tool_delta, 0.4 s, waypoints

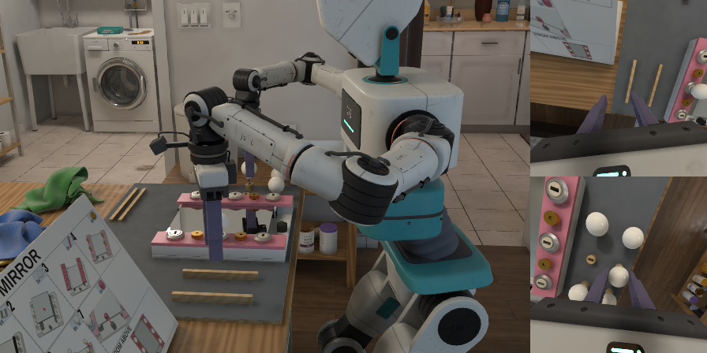R -57 580 1616, 0 100 0, -9 0 100, 43. L -104 496 977, 0 100 0, -20 0 98, 54. Base. Camera 651, -1 35 94, 100 2 0

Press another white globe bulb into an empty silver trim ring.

R500445456500500500492 L500500500500500500500 B500500500
